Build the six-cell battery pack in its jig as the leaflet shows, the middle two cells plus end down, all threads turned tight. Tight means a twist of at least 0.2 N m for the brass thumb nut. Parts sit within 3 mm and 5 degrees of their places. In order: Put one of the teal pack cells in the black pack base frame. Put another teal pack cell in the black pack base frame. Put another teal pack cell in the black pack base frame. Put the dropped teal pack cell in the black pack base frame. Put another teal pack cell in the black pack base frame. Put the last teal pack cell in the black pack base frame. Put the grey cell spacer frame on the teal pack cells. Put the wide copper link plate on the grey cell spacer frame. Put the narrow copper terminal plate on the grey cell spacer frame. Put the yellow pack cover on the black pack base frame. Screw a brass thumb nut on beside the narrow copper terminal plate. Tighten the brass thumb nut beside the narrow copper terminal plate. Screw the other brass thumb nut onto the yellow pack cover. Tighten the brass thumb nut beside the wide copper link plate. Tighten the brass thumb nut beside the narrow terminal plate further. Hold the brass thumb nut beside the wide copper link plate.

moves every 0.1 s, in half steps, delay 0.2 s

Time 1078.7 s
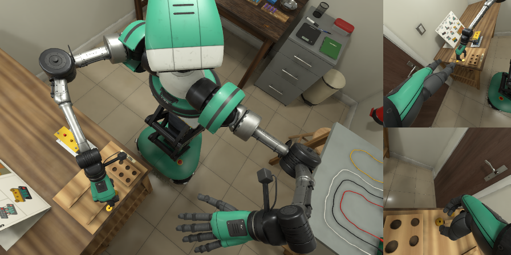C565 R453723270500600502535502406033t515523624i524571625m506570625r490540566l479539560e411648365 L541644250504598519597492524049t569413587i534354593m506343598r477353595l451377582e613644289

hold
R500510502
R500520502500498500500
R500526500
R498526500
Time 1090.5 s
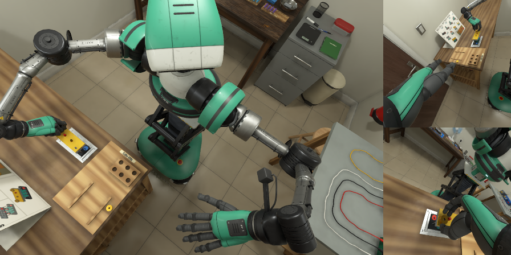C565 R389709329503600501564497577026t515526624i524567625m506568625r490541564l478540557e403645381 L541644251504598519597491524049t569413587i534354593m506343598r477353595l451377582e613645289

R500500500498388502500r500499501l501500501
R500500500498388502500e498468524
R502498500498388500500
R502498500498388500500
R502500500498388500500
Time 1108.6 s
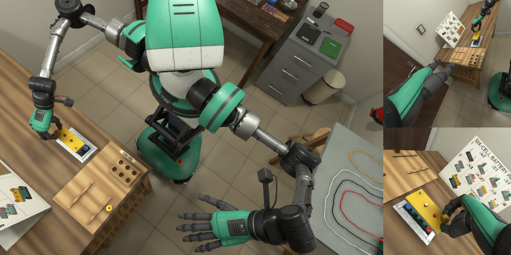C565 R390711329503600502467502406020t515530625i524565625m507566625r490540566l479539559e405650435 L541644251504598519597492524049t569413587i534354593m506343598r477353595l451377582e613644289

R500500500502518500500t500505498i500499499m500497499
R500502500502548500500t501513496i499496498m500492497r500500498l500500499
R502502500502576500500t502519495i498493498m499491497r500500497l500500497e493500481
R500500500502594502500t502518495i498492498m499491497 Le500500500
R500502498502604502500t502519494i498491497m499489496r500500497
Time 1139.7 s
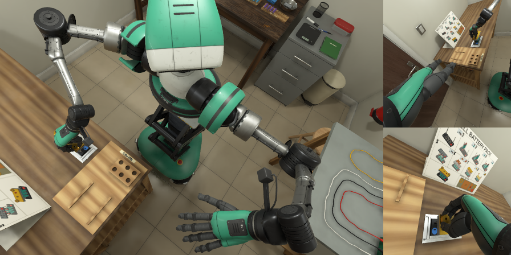C565 R411711314502600499408502462015t515532624i522562626m504562625r488556622l472557609e399642403 L541644251504598519597492524049t569413587i534354593m506343598r477353595l451377582e613645289

R500500500504608501500e525488409
R500500502502608498500e534468416
R500498502502608500500e534476428
R500498502502610500500
R498498502502610498500
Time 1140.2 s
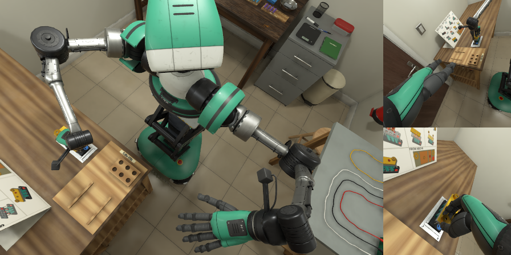C565 R411711314501600500423501564015t515531624i522562626m504562625r488556622l472557609e407638375 L541644250504598519597492524049t569413587i534354593m506343598r477353595l451377582e613645289

R498500500502608498500
R498500502502606498500
R500498502500608500500
R500498502500608500500
R498498502500608500500
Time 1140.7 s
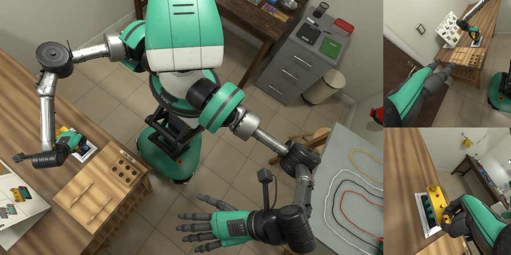C565 R410711314501600500511499599015t515531624i522562626m504562625r488556622l472557609e409646368 L541644250504598519597492524049t569413587i534354593m506343598r477353595l451377582e613645289

R498498502500608500500
R500498502500608500500e474506547
R500498502500608498500
R500498502500608498500
R502498502500608500500
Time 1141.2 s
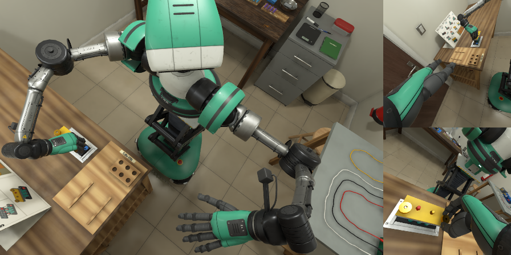C565 R410711314501600501583499555015t514531624i521562626m503562625r488556622l472557609e405649375 L541644251504598519597492524049t569413587i534354593m506343598r477353595l451377582e613645289

R502498502500610500500
R502498502500610500500e485488605
R502500502500608500500t505520493m501494497
R502500502500608502500
R502500502498604502500
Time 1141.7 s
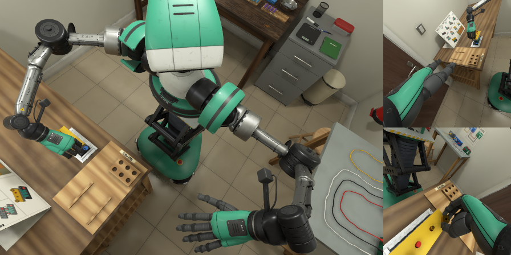C565 R410712314502600502588499452015t514531624i521562626m503562625r488556622l472557609e399648402 L541644251504598519597492524049t569413587i534354593m506343598r477353595l451377582e613645289

R504498501498596502500
R504498501498582500500
R504498501498550500500
R504498501498520502500
R502498500t503517495i499487496
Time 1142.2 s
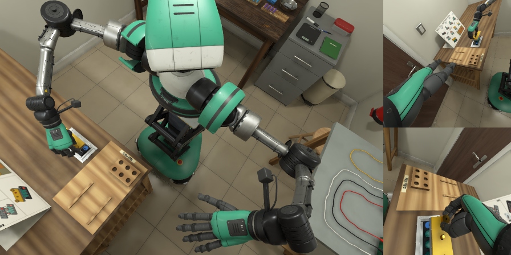C565 R411712314503600501530500405015t515532624i522562626m504562625r488556622l472557609e400645418 L541644251504598519597492524049t569413587i534354593m506343598r477353595l451377582e613645289

Rt503513496i499488496m500495498
Rt502510497i499491497m500496498
R502498500500496500500t501504499i499497499m500499499
R500498502500492500500t500500499i500501500m500501500r500501500l500501500
R500498502500490500500t500499500i500502500m500502500r500502500l500502500
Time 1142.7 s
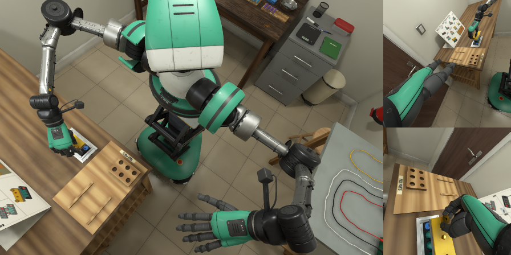C565 R411712314502600500529500404017t515530624i521562626m503562625r488556622l472557609e400644418 L541644251504598519597492524049t569413587i534354593m506343598r477353595l451377582e613645289

R500498500500486500500t500499500i500502500m500502500r500503500l500503500
R500496500500476502500t500498500i500502500m500502500r500503500l500503500
R500494502500460502500t500495500i500506500m500505500r500507500l500507500
R498494502500434500500i500505499m501503500r500509500l500510500e494502461
R498498500500408500500t500497500i500503499m501502500r500509500
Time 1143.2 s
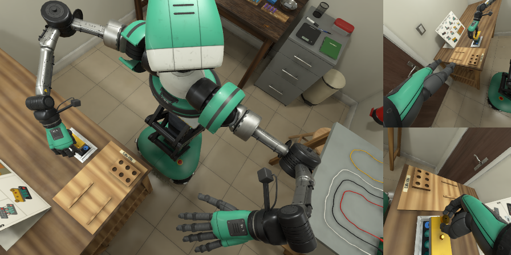C565 R411711314501600500547500412024t515527624i522566626m503566625r488560622l472562610e400646416 L541644251504598519597492524049t569413587i534354593m506343598r477353595l451377582e613645289

R498500498498394500500l500506500
R498500498500390500500
R498498500500390500500i499499500
R500500500500390500500
R500500500500390500500t500501500
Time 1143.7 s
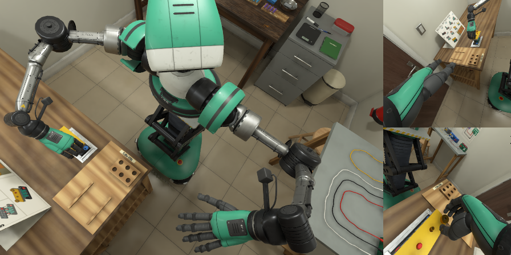C565 R410710314501600500596499474029t515524624i522569625m504568625r488569622l472571610e399648400 L541644251504598519597492524049t569413587i534354593m506343598r477353595l451377582e613645289

R500500500500390502500
R500500498500392502500e531490420
R500500498502392502500
R500498500499390504500e530468442
R500500500499390504500e529450456 Le500498500
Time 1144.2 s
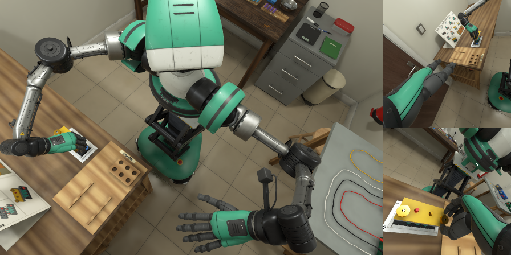C565 R410710314503600500569498573028t515525624i521568625m504568625r488569622l472571610e406648373 L541644251504598519597492524049t569413587i534354593m506343598r477353595l451377582e613644289

R498498502499390504500
R498498500499390504500
R500500502499390504500e505468505
R500500500500392502500
R502498500500392502500
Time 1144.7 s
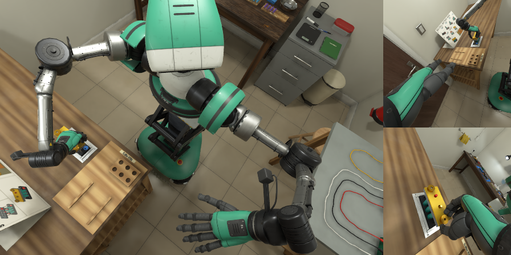C565 R411710314502600500477501597028t515525624i521568625m504568625r488569622l472571610e410638368 L541644251504598519597492524049t569413587i534354593m506343598r477353595l451377582e613644289

R502500500498392502500
R502498500498392502500
R502498502498392502500
R502498502498392500500
R502500502498392500500
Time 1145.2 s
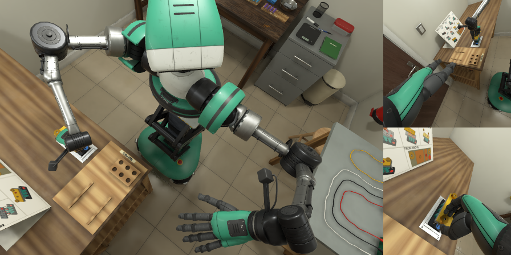C565 R411710314502600500410501544028t515525624i521568625m504568625r488569622l472571610e408633376 L541644251504598519597492524049t569413587i534354593m506343598r477353595l451377582e613644289

R502500502498392502500
R502500502498392502500
R500500500498392500500e482538613
R500500502498392500500
R498500502498400500500
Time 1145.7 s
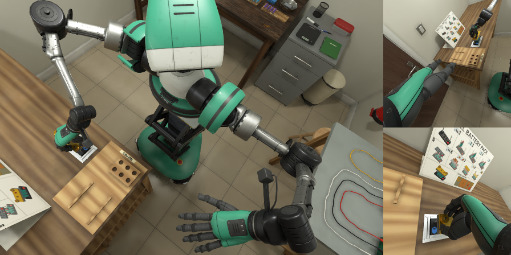C565 R412710314501600501419502441028t515525624i521568625m504568625r488569622l472571610e401635404 L541644251504598519597492524049t569413587i534354593m506343598r477353595l451377582e613644289

R498500502498406500500
R496502499496422497500
R494504499496444497500
R496504499498466498500
hold
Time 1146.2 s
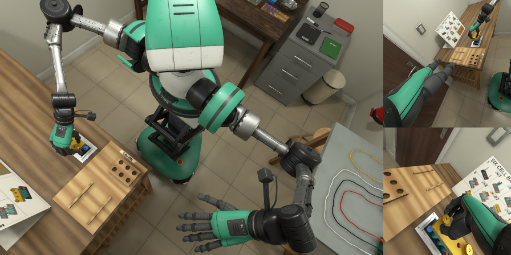C565 R411711314501600501479501402028t515525624i521568625m504568625r488569622l472571610e401640418 L541644251504598519597492524049t569413587i534354593m506343598r477353595l451377582e613644289

hold
hold
R498500500500496500500t500502500i500497500m500497500r500496500l500497500
R496500499500490500500t500504500i500495500m500496500r500495500l500495500
R498500500498488500500m500496500r500495500l500495500
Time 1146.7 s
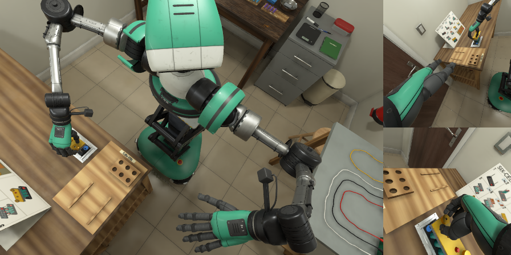C565 R411711314502600501489501401028t515525624i521568625m504568625r488569622l472571610e401641420 L541644251504598519597492524049t569413587i534354593m506343598r477353595l451377582e613644289

R500500502500490500500t500503500i500495500m500496500r500495500l500494500
R500500502500502500500t500503500i501500500m500496500r500495500l500494500
R500500502500516500500t500503500m500496500r500495500l500494500
R502502502502544500500t500499500i500498499m499500500r500496500e494516497
R502502500502568500500t501507498i499493498m500498499e494528489
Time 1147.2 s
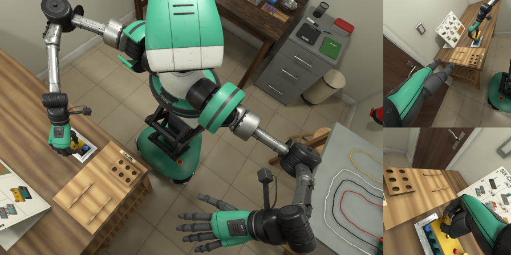C565 R411711314502600500494500400019t515529624i521565626m504562625r488561622l472562610e401642420 L541644251504598519597492524049t569413587i534354593m506343598r477353595l451377582e613644289

R502500500500586500500t502515495i499488497m500495498e491526470 Le500498500
R500498500500598500500t502522492i499487496m501493497
R500498500502608500500t502520493
R500500500502610500500t502520493i499487496m500492497r500499500l500499500
R500498500502610500500e505482391
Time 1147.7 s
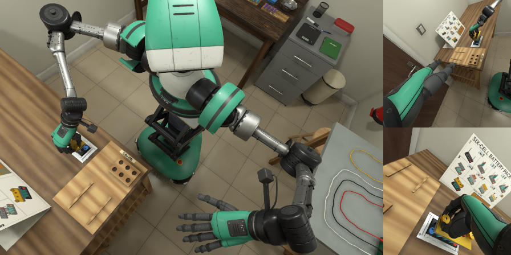C565 R411712314502600500431502427016t515532623i521563625m504563625r488558622l472560610e399646414 L541644251504598519597492524049t569413587i534354593m506343598r477353595l451377582e613644289

R500498500502610500500e513480391
R500498502504608501500
R500498502504608499500e525492405
R500500502502608498500e534466412
R498498502502608500500e539454421
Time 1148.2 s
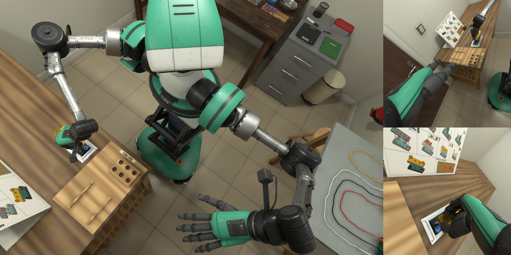C565 R411712314502600500404502527016t515531624i521562625m503562625r488557622l472559610e403642383 L541644250504598519597491524049t569413587i534354593m506343598r477353595l451377582e613644289

R498498502502608500500
R498498502502610500500
R498498502502608498500
R498498502500608498500
R498498502500608500500
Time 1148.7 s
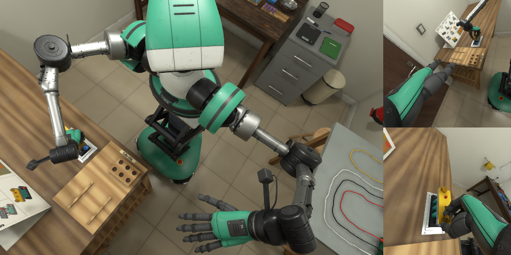C565 R410711314501600501470500595016t515531624i521562625m503563625r488557622l472559610e409641369 L541644250504598519597492524049t569413587i534354593m506343598r477353595l451377582e613644289

R500498502502608500500
R500498502500608498500
R500498502500608498500e480512533
R500498502500608500500
R500498502500608500500
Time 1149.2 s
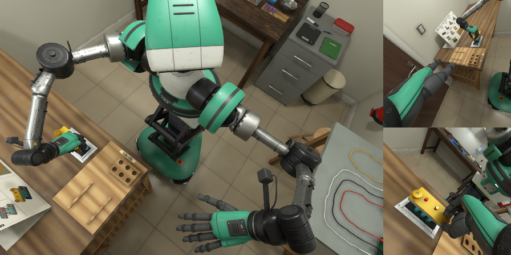C565 R410712314502600500555499584016t514531624i521562625m503563626r488557622l472559610e408647370 L541644250504598519597492524049t569413587i534354593m506343598r477353595l451377582e613644289

R500498502500608500500
R502498502500608500500e473494591
R502498502500610500500
R502498502500610500500
R502498502500608500500
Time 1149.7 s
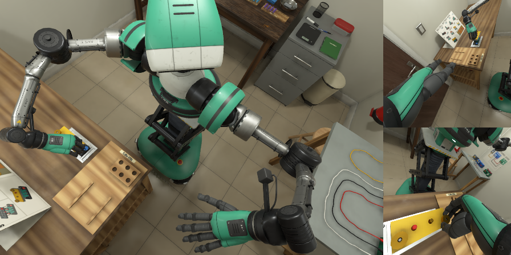C565 R410712314501600501600499502016t514531623i521562625m503563626r488557622l472559610e401648386 L541644251504598519597492524049t569413587i534354593m506343598r477353595l451377582e613644289

R502498502498608500500
R502498502498604502500e504480590
R502498502498594502500
R502498500500584502500
R502498500498556500500
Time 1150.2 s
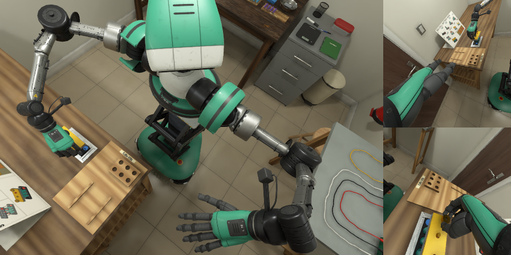C565 R411712314502600501558500419016t514532623i521562625m503563626r488557622l472559610e399645411 L541644251504598519597492524049t569413587i534354593m506343598r477353595l451377582e613644289

R502498500498524502500
Rt503518494i500488496m501493497
Rt502512496i500491497m501494497
hold
hold
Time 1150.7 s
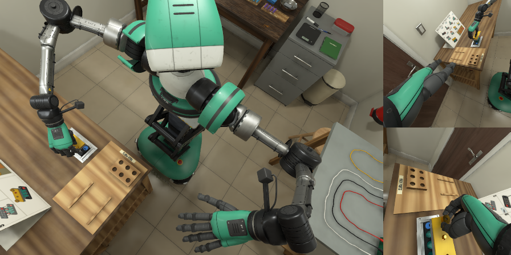C565 R411712314502600500528500404016t514531623i522562625m504563625r488557622l472559610e400642418 L541644251504598519597492524049t569413587i534354593m506343598r477353595l451377582e613644289

Rm500494498
R502496502
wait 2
R500496500500496500500t502511497i499493498m501495498
R498494500500494500500t501505499i500497499m500498499
R498496502500490500500t500499500i500501500m500501500
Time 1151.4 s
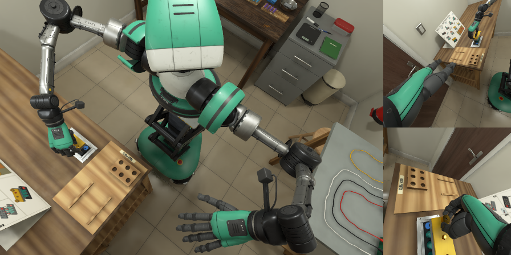C565 R411712314501600500530500404017t514531623i522562625m504563625r488557622l472559610e400642418 L541644251504598519597492524049t569413587i534354593m506343598r477353595l451377582e613644289

R500496502500486500500i500501500r500501500l500501500
R500492500500476500500t500499500i500501500m500502500r500503500l500503500
R500492500500462500500t500498500i500502500m500502500r500504500l500504500
R498494502500434500500t500497500i500503500m500504500r500504500l500504500
R498498502500406500500r500503500l500503500
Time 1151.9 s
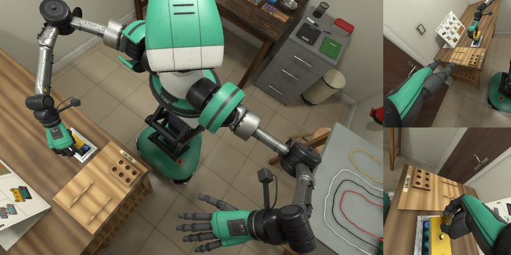C565 R411710314501600500547500412021t515529624i522565626m504565626r488559622l472561610e400643416 L541644251504598519597492524049t569413587i534354593m506343598r477353595l451377582e613644289

R498500500498392500500t500499500i500502500r500502500l500502500
R500500498498390500500m500501500r500502500l500502500e500508401
R500500498500392500500t500499501r500507500l500507500
R500500498500392500500i499501500
R500500500500390500500
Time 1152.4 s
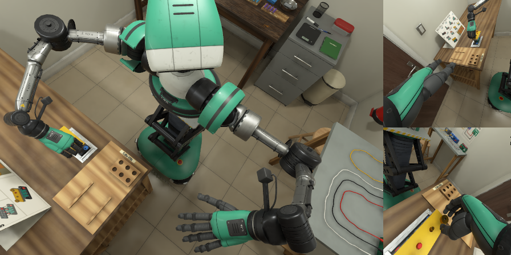C565 R410710314501600500599499483027t514526624i522568626m504568626r488564622l472566610e399646395 L541644251504598519597491524049t569413587i534354593m506343598r477353595l451377582e613644289

R500500500500390502500
R498500500499390504500e531490420
R500502500501390504500
R500500500501390504500e532472440
R500500500502390502500
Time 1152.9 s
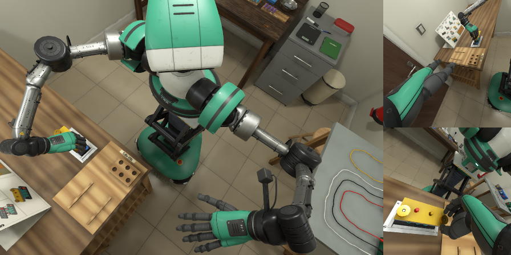C565 R410710314502600499568499573028t514525625i521569626m504568626r488569622l472571610e406646373 L541644251504598519597492524049t569413587i534354593m506343598r477353595l451377582e613644289

R500498500499392504500e525452472
R500500500499392504500
R500498500499390504500
R502500500500390502500e501466516
R500498500498392502500
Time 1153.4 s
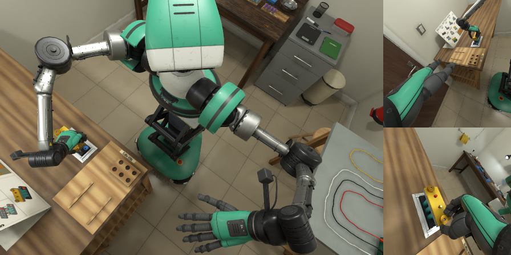C565 R411710314502600500487500599028t514525625i521569626m504568626r488569622l472571610e411638367 L541644250504598519597492524049t569413587i534354593m506343598r477353595l451377582e613644289

R502498500498392502500
R502500502500392500500
R502500502500392500500
R502498502498392502500
R502498502498392502500
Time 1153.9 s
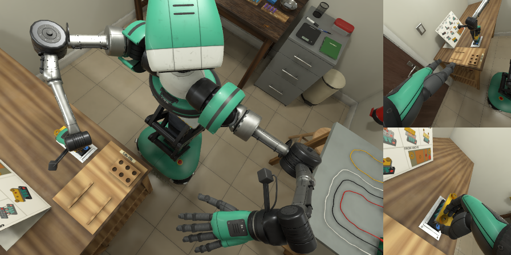C565 R411710314502600501406502535028t514525625i521569626m504568626r488569622l472571610e408630379 L541644251504598520597492524049t569413587i534354593m506343598r477353595l451377582e613644289

R502500502498392500500
R502502502498392500500e472536613
R500500502498392500500
R498500502498394500500e487552609
R496498501496400499500
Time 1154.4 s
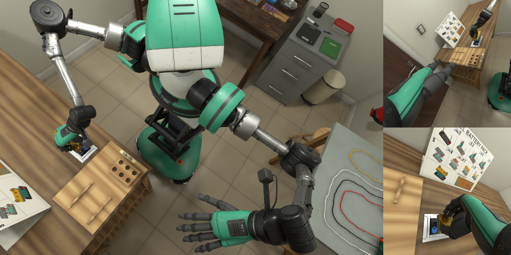C565 R412710314501600501419502441028t514525625i521569626m504568626r488569622l472571610e401634405 L541644251504598519597492524049t569413587i534354593m506343598r477353595l451377582e613645289

R496500501496406499500
R496504499498422498500
R496504497498442498500e500522522
R496506499498466498500
hold
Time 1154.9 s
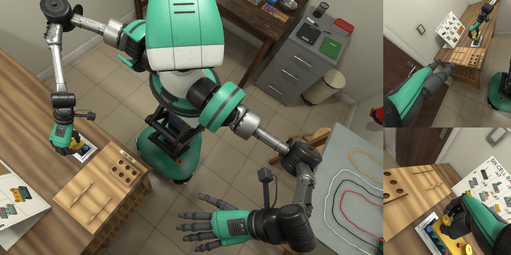C565 R411711314501600501483501401028t514525625i521569626m504568626r488569622l472571610e401642419 L541644251504598519597492524049t569413587i534354593m506343598r477353595l451377582e613644289

R498498500498498500500
hold
Rt501502500i500498500m500499500r500499500l500499500
R500500500500496500500t501507500i500494500m500494500r500495500l500494500
R498502500500492500500i500494500
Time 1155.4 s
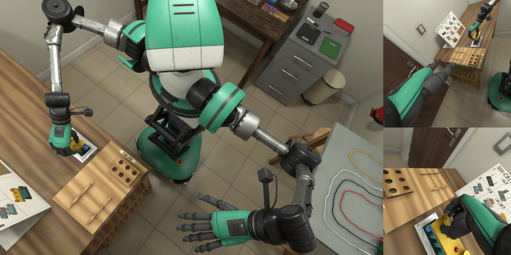C565 R411711314501600500489500401028t514526625i521569626m504568626r488569622l472571610e401643420 L541644251504598519597492524049t569413587i534354593m506343598r477353595l451377582e613644289

R498502500500488500500t500506500i500493500m500494500r500495500l501494500
R500500502500488500500t500500499i500498499m500494499r500495500l501494500
R500500502500498500500m500494499r500495500l500494500
R500502502500510498500t500508498i500493498m501498499r500493500l500494500
R502502502502532498500t501517495i499489497m501497498e496508497
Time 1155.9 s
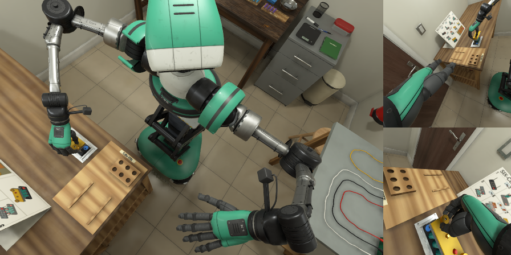C565 R411711314501600500496500400019t515529624i521565626m503561626r488561622l473561610e401643420 L541644251504598519597492524049t569413587i534354593m506343598r477353595l451377582e613644289

R502500502502562500500t502525492i499485496m501496497
R502500500502584500500m500493497
R502500500500598500500i499484495
R502500500502604500500t504522492
R500500500502608500500
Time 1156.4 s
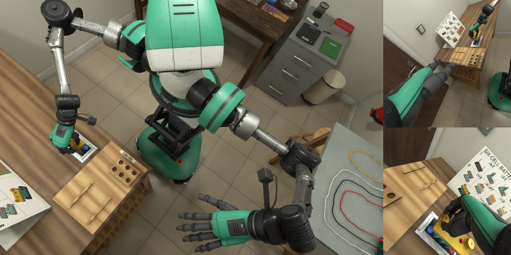C565 R411711314502600501451502413016t514533624i521564626m504562625r488556622l473557610e400644418 L541644251504598519597492524049t569413587i534354593m506343598r477353595l451377582e613644289

R500500500502610500500
R500498500504610501500
R500498500504610501500
R500500500504610501500e522500402
R500500500504608501500e531480410
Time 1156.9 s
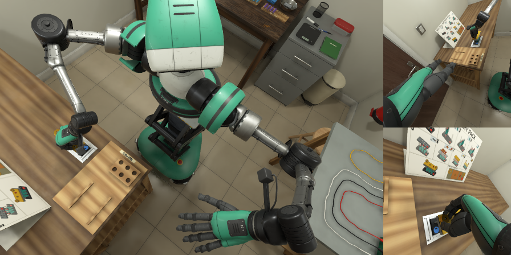C565 R411711314502600500400502492015t515532624i521564626m504561625r488556622l473557610e400641395 L541644250504598519597492524049t569413587i534354593m506343598r477353595l451377582e613644289

R498498502502608500500e535468421
R498498502502608500500
R498498502502610498500
R496498501500608498500
R496498501500608500500
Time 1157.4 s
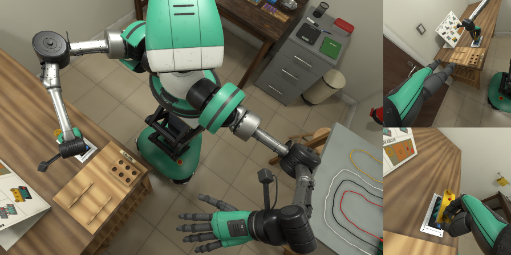C565 R411711314501600500447500585015t515532624i521564626m503561625r488556622l473557610e408640371 L541644250504598519597492524049t569413587i534354593m506343598r477353595l451377582e613645289

R497498504502608500500
R497500504502608498500
R497500504500608498500
R497498504500608500500
R497498504500608500500t505523492e477508545
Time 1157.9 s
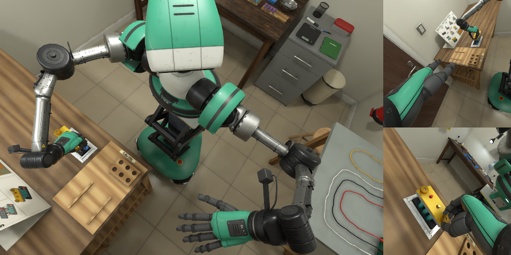C565 R410711314502600501531498595015t514532624i521564626m503561625r488556622l473557610e409647368 L541644250504598519597492524049t569413587i534354593m506343598r477353595l451377582e613645289

R497498504500610500500
R499498504500610500500
R499498504498610500500
R499498504498608500500
R501498504498608500500e482490602
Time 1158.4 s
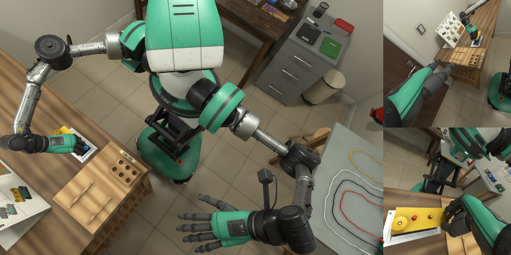C565 R410711314501600501598499517015t515532624i521564626m503561625r488556622l473557610e401649385 L541644250504598520597492524049t569413587i534354593m506343598r477353595l451377582e613645289

R502498502500610500500
R502498502500610500500
R502498502498608502500
R502498502498600502500
R504498501498590502500
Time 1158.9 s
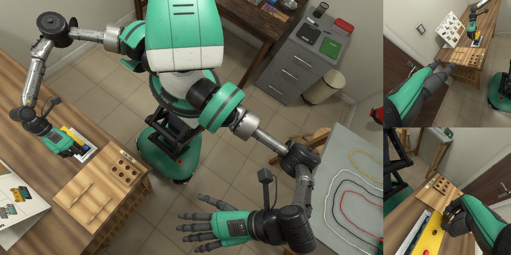C565 R410712314502600502569500428015t515532624i521564626m503561625r488556622l473557610e399647410 L541644251504598520597492524049t569413587i534354593m506343598r477353595l451377582e613645289

R504498501496564501500
R504496501496530501500
hold
Rt505519494i499485495m501494498
Rt504515495i499487496m501496498
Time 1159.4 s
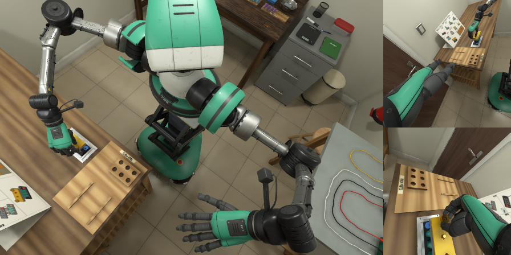C565 R411712315502600500529500404015t515532624i521564626m503561625r488556622l473557610e400645419 L541644251504598519597492524049t569413587i534354593m506343598r477353595l451377582e613645289

Rt502507498i500494498m500498499
R502498498500496500500t499500500i501500500m499500500
R500498498500492500500i500501500m500501500r500501500l500501500
R500498500500488500500t500499500i500502500m500502500r500502500l500502500
R500500500500480500500t500499500i499502500m500503500r500503500l500503500
